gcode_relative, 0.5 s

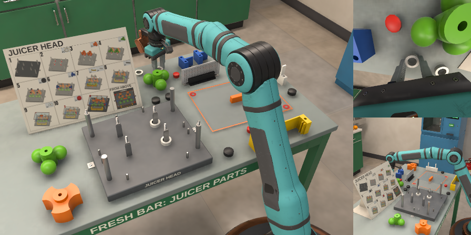R 896 74 17, 0 0 -100, -38 92 0, 34. Base. Camera -253 559 884, 66 -32 -68, -45 -89 -1

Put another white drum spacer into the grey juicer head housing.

G91 G1 X-18.8 Y16.8 Z69.3 A0.0 B0.0 C0.0 S19.5
